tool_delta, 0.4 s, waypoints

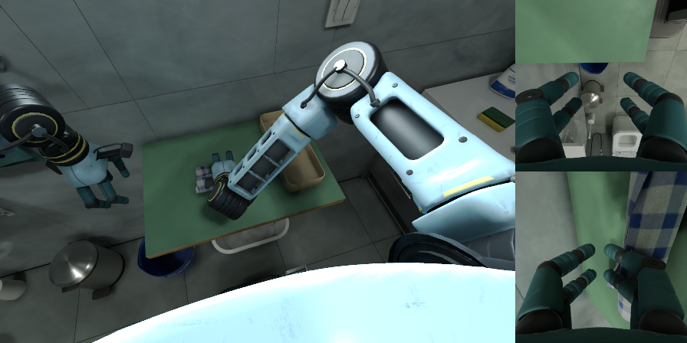R -98 553 357, -17 60 78, 13 80 -59, 10, tips 19 -14 131, 19 11 130, -19 11 130, -19 -14 131. L -318 439 221, 0 100 1, 27 1 -96, 52, tips 19 34 131, 19 -34 131, -19 -34 131, -19 34 131. Base. Camera 1461, 0 86 52, 100 0 0

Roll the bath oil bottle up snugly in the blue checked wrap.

R500460542500500500506t500500500i500506502m500506502r500500500 L500500500500500500499t500500500i500500500m500499500r500500500 B500500500
